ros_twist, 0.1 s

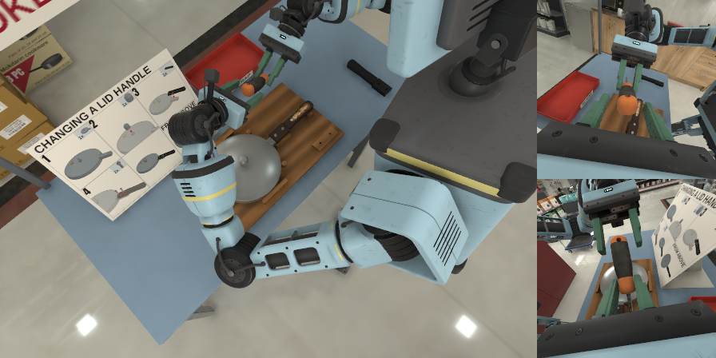R 469 36 225, 0 89 -45, 100 0 0, 26. L 469 110 256, 0 -89 -45, -100 0 0, 60. Base. Camera 147 487 952, 20 -29 -94, -83 -56 0

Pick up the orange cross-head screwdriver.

right_twist: {linear: {x: 0.000, y: 0.000, z: 0.000}, angular: {x: 0.00, y: 0.00, z: 0.00}}
right_gripper: {position: 0.000}
left_twist: {linear: {x: 0.001, y: -0.088, z: -0.043}, angular: {x: 0.00, y: 0.00, z: 0.00}}
left_gripper: {position: 0.060}
cmd_vel: {linear: {x: 0.000, y: 0.000}, angular: {z: 0.00}}
